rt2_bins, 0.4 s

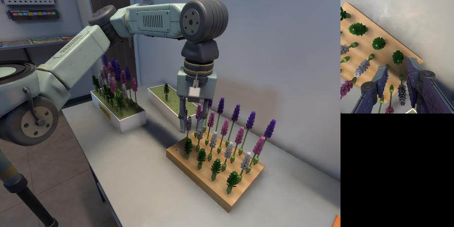R 572 -197 178, 0 0 -100, -65 76 0, 29. Base. Camera 297 -447 461, 51 64 -56, 79 -61 2

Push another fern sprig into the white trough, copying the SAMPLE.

0 128 129 108 128 128 128 193 128 128 128
